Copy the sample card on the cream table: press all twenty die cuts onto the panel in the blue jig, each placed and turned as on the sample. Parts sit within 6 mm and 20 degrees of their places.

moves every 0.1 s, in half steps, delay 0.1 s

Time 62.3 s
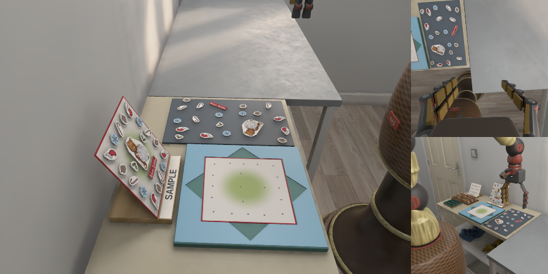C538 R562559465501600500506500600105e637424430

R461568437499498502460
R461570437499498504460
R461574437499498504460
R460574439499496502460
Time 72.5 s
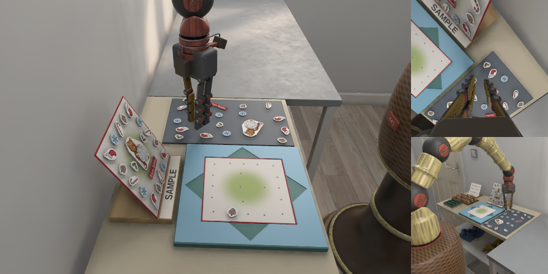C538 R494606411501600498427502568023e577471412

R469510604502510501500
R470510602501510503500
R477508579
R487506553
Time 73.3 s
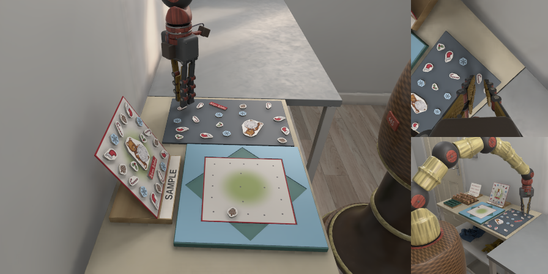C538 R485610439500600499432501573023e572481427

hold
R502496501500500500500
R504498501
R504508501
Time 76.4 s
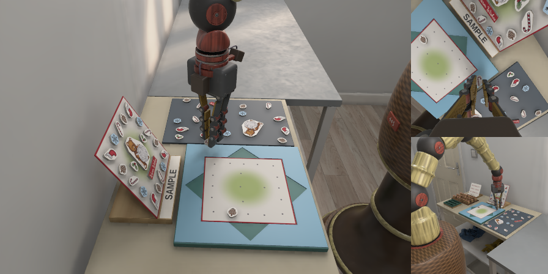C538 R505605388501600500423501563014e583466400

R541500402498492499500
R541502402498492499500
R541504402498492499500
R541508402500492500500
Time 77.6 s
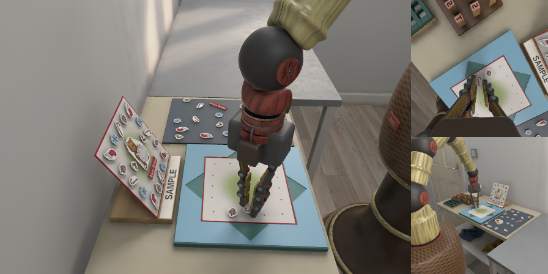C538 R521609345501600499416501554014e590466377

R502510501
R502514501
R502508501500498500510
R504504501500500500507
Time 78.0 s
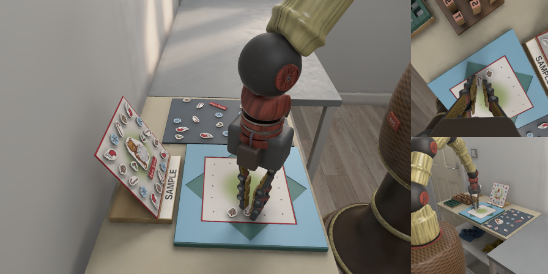C538 R521611345501600499416501554014e589468376

hold
R501498503
hold
hold
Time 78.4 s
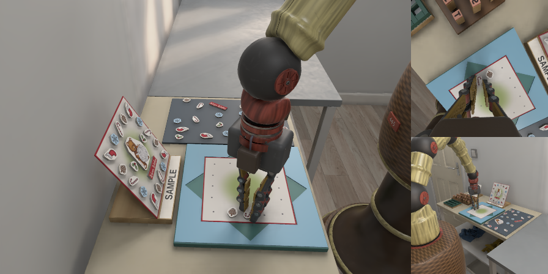C538 R521612345501600499416501554018e589469376

hold
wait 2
R504486501
R504480500
R512482487
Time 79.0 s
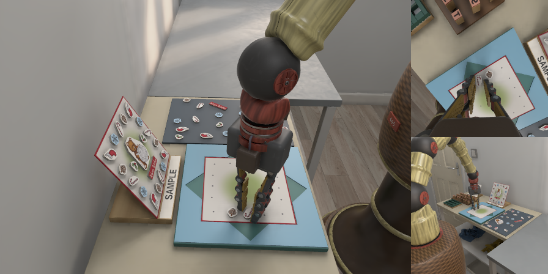C538 R521612345501600499416501554021e589468376

R520494478500498500500
R516504481
R509512493
hold
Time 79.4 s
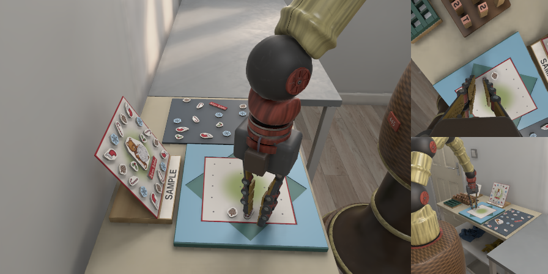C538 R524611341501600499415501553021e591467374

R503504503
hold
hold
R503488503
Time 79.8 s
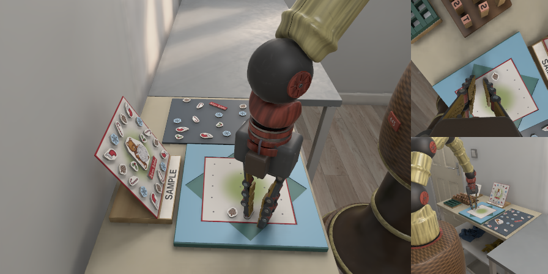C538 R524611341500600499415501553021e590468374

R501474507500500500510
R487468523
R473476545
R457482569
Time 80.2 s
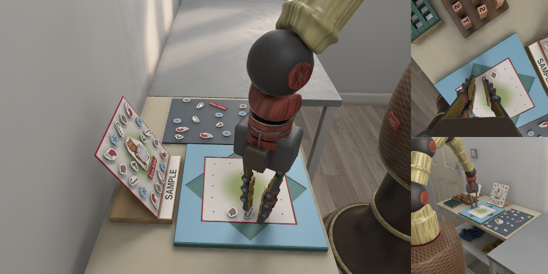C538 R523608343500600499415500553021e591466376

R448484581
R446486586
R446488586
R447490584
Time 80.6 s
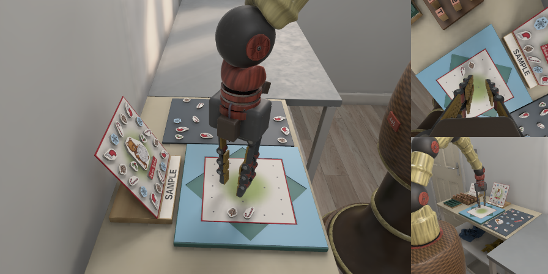C538 R513605358501600499415501553031e587466384

R447494584
R446500586
R444500585
R446504586500498500500
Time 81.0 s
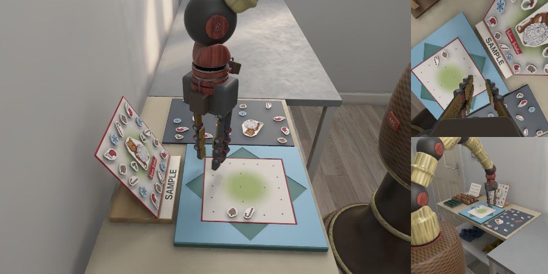C538 R501605375501600499415501553031e581470394

R446506586
R446512586
R450514581
R461510564
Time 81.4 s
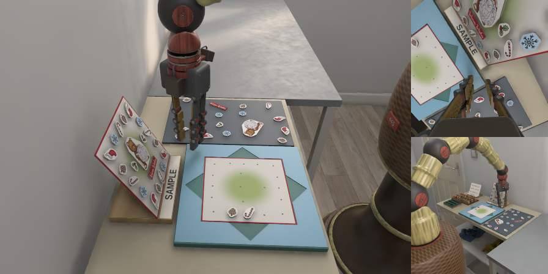C538 R488608395502600498415502552031e573479405

R476506544
R489500522
hold
hold
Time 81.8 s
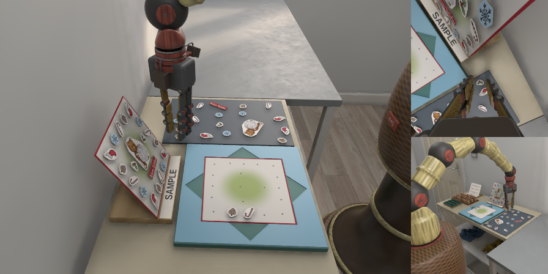C538 R483609403501600499415502552031e571482408

hold
R502510501
R502520501502500501500
R504522501
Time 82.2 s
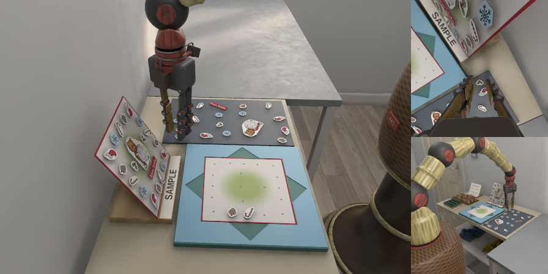C538 R483610403501600499415501552031e571483408

R502512501500500500485
R504506501
hold
hold
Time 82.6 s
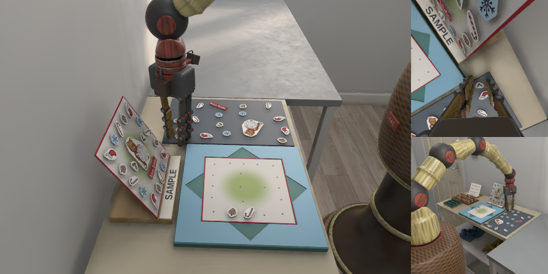C538 R483614403501600500415501552031e570485408

hold
hold
hold
hold
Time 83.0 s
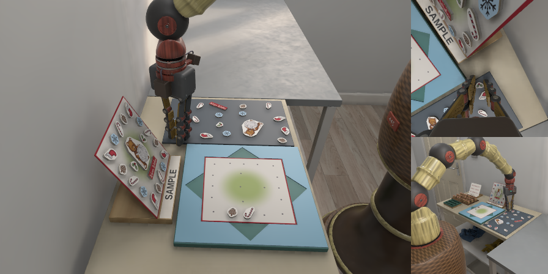C538 R483614403501600500415501552021e570485408

R502496501499500502495
hold
hold
R501480503
R502464501500502500500
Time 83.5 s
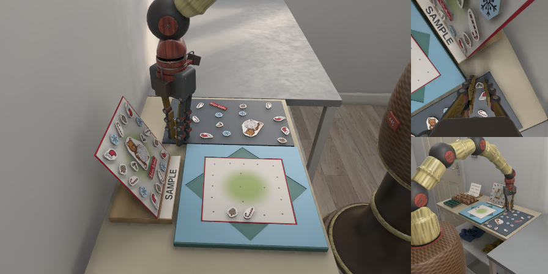C538 R483614403501600499415501552021e570485408

R510462491500518500500
R520476478500536500500
R529488466501552498500
R531486461501562498500
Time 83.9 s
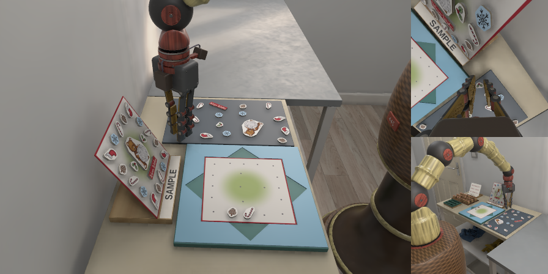C538 R485609399500600499425501566021e572480407

R534486458500566500500
R534486458500568500500
R534486458500568500500
R532488457500568500500
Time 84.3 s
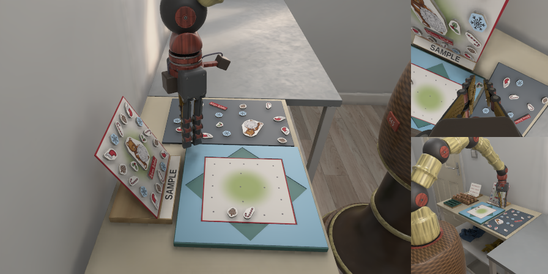C538 R492606391500600500463500593021e576475402

R534490458500568500500
R534492458499568497500
R533492460498568499500
R533494460498568499500
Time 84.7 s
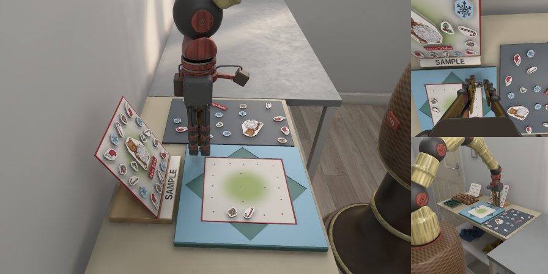C538 R498605381501600500511500599021e579471397

R534496458500568500500
R532496457500568500500
R534498458500568500500
R534498458500568500500
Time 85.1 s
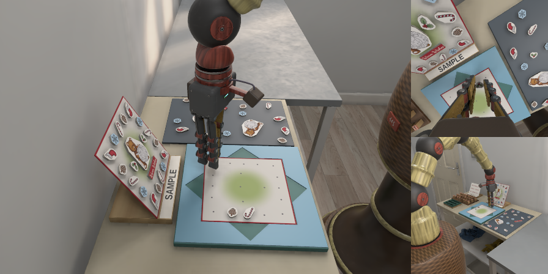C538 R505605372500600500556500583021e583468392

R534500458498568499500
R534504458499570497500
R534504458500570500500
R532504459500568500500
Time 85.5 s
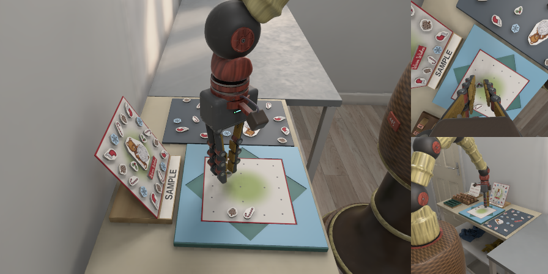C538 R512607362501600500591499541021e586467386

R534504458500568500500
R533504461500564500500
R526504467500546500500
R517504479498526499500
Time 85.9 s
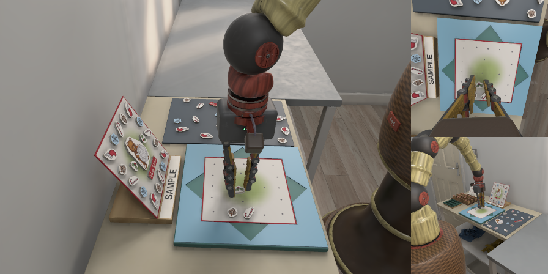C538 R517608354500600500600500502021e588466382

R510500491498510499500
hold
hold
hold
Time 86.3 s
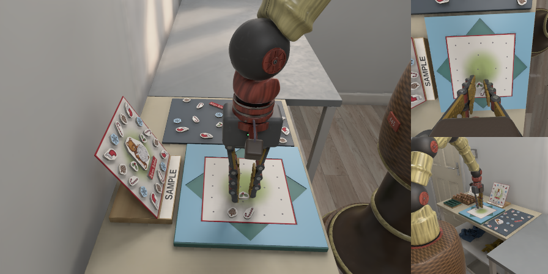C538 R519609352501600499600499495021e589466381

R501504503
R501512503
R504514501502502501500
R502510501501502503510
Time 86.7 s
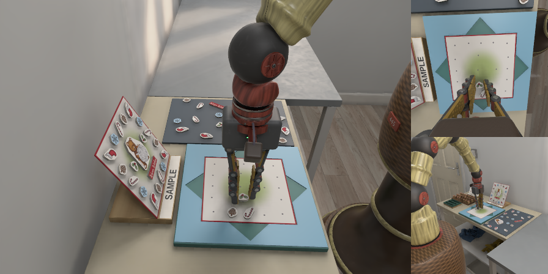C538 R519611353501600499600499495021e588467381

R502504501499500502507
hold
hold
hold
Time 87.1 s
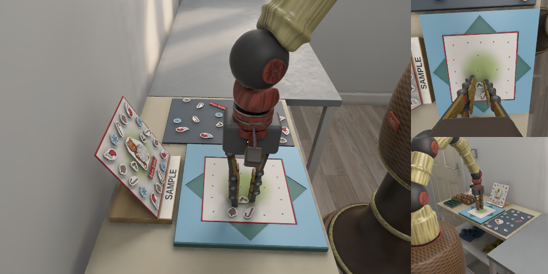C538 R519612352500600500600500495021e588468380

hold
hold
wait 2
R502488501
R499480502
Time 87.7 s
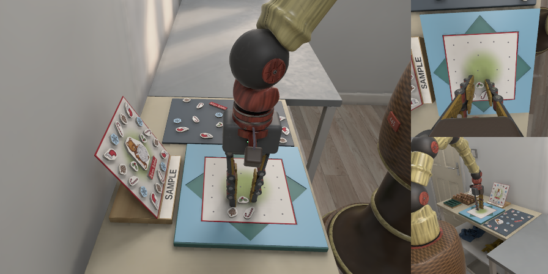C538 R519612352500600500600500495028e588468380

R484482498
R472494495
R477508497
R492512499
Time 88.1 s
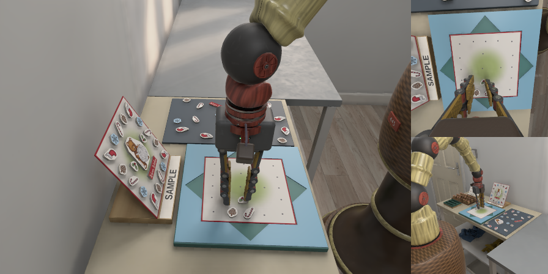C538 R515610352500600500600500495028e587469380

R502506501
hold
hold
R502488501
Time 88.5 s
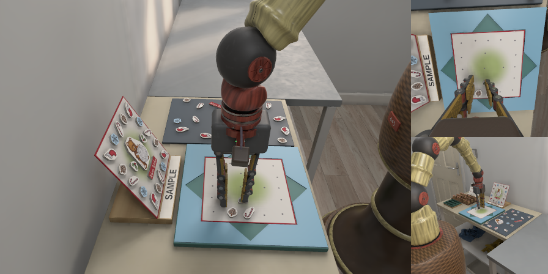C538 R514611352501600500600499495028e586471380

R505474504500502500506
R520468525499506502500
R539472552499510502500
R558478577500516500500
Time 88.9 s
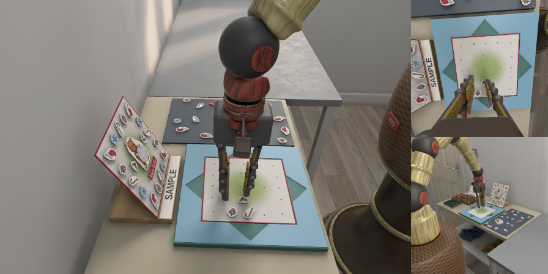C538 R516608354500600500600500492028e588467381

R564480588500520500500
R568486594500520500500
R570494595501520498500
R570500595501520498500
